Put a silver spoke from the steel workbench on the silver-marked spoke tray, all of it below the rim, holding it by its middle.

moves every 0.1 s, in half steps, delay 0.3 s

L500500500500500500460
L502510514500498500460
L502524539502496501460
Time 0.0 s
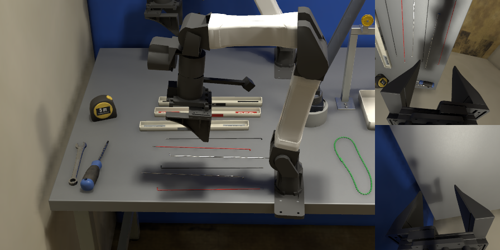C536 R484731690501600499488499401075 L502720540500600501489501401075

L508546566504494499500
L514568594
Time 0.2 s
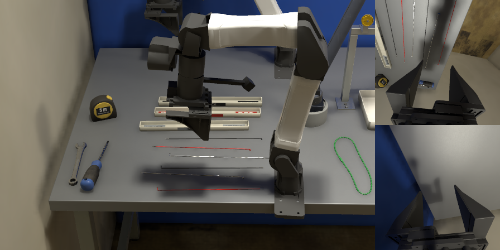C536 R484731690501600499488499401075 L502720540500600501489501401053

L517586607505494496500
L517598614505494496500
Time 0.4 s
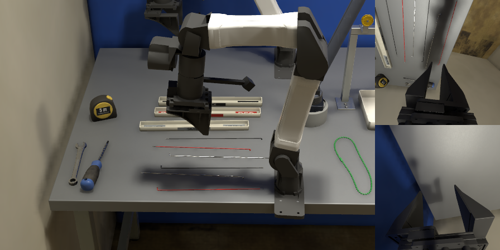C536 R484731690501600499488499401075 L502721541500600501489501401024

L516610610507494496500
L512620604507496496500
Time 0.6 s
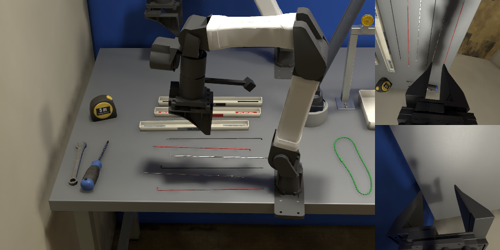C536 R484731690501600499488499401075 L504725547502600501487501401024

L511618586507498496500
L510608566505500496500
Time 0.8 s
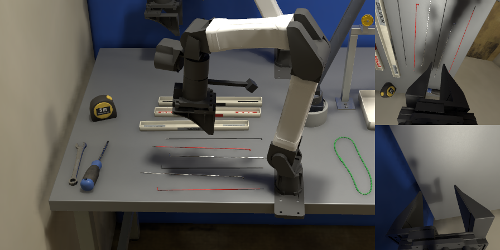C536 R484731690501600499488499401075 L506730553504600501486502401024

L506586544503502497500
L507562525501500496500
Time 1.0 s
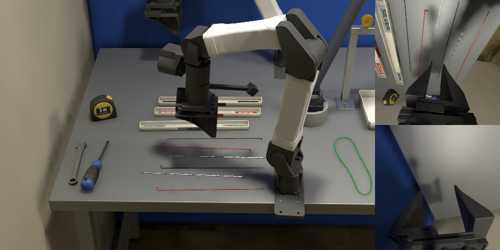C536 R484731690501600499488499401075 L508738559507600501485502401024

L506540513501500496500
L507524504
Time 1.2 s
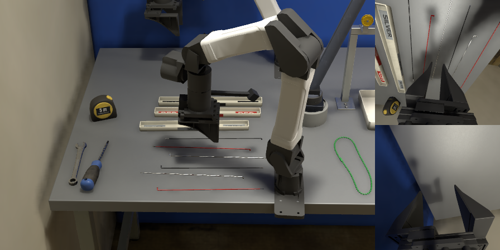C536 R484731690501600499488499401075 L509744563509600502485503401024

hold
hold
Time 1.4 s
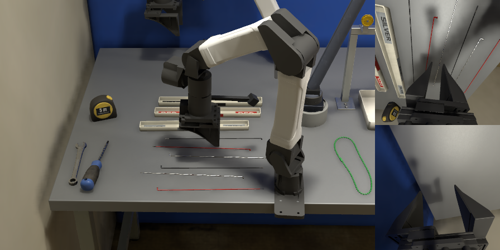C536 R484731690501600499488499401075 L510748564510600501484503401024

L508510500499500496500
L507508502
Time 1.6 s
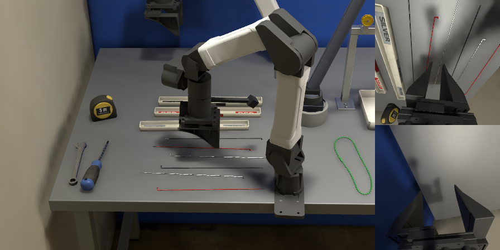C536 R484731690501600499488499401075 L510750565510600501484503401024

hold
L499518496499500498500
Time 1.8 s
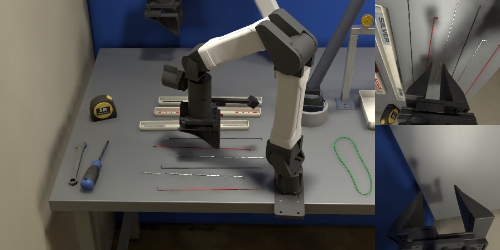C536 R484731690501600499488499401075 L510750564510599501484503401024

L490536488498502501500
L487550483
L488560480496504499500
L490558480495502497500
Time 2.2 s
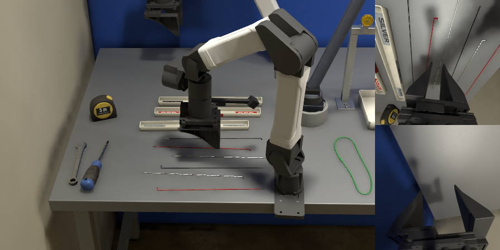C536 R484731690501600499488499401075 L510750564510599501484503401024

L495548483495502497500
L499538488
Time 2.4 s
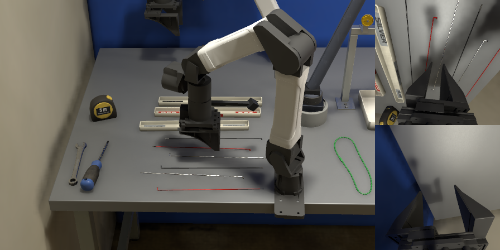C536 R484731690501600499488499401075 L510752564510599501484503401024

L499526490
L500520492498500499500
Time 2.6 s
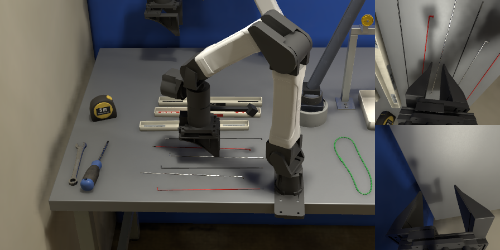C536 R484731690501600499488499401075 L509756563512599500484502401024

hold
L500520492498500499476
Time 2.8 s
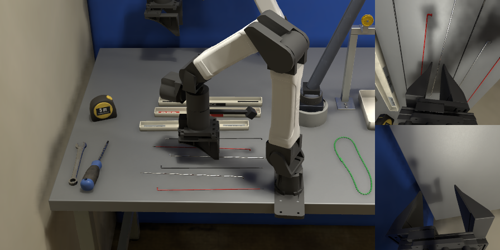C536 R484731690501600499488499401075 L509757562512599500484502401024

hold
L501520489
hold
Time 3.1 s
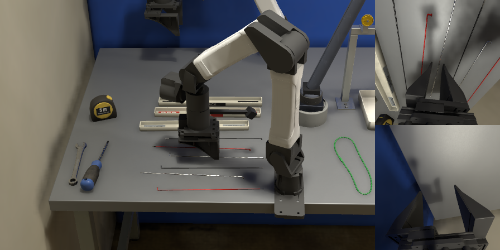C536 R484731690501600499488499401075 L509757562512599500484502401024

hold
hold
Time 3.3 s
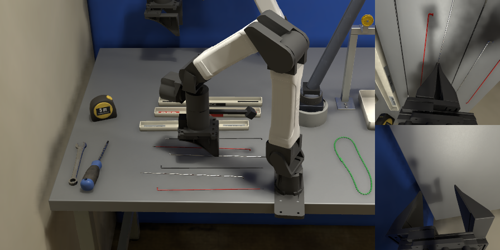C536 R484731690501600499488499401075 L509757563512599500484502401001

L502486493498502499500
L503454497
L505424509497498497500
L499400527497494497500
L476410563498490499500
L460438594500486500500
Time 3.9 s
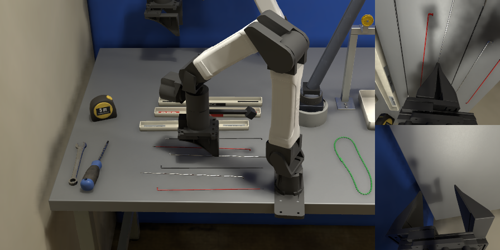C536 R484731690501600499488499401075 L509757562512599500484502401001

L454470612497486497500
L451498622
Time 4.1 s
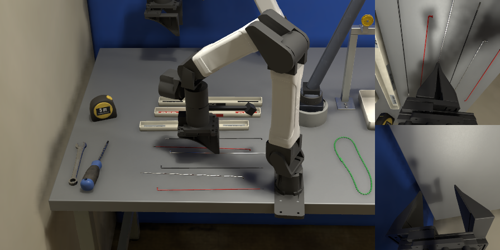C536 R484731690501600499488499401075 L509753563514599500484502401001

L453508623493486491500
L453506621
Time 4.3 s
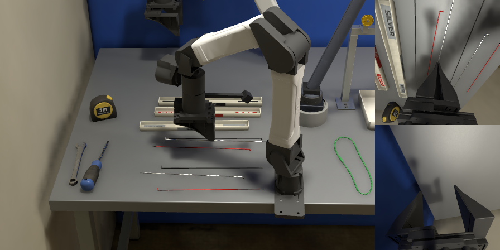C536 R484731690501600499488499401075 L506746568510599501485503401002

L454514610499490498500
L458524595502492501500
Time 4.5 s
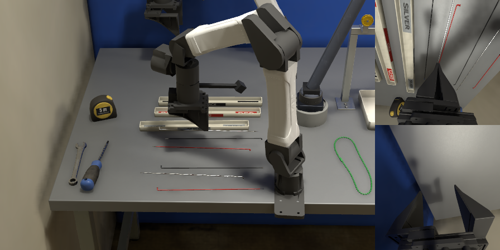C536 R484731690501600499488499401075 L502745576511599501487502401001

L476534563
L491536536499496498500
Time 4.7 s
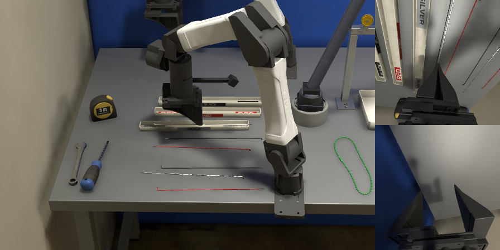C536 R484731690501600499488499401075 L498746584512599500488501401000

L499530519499498496500
L499520513
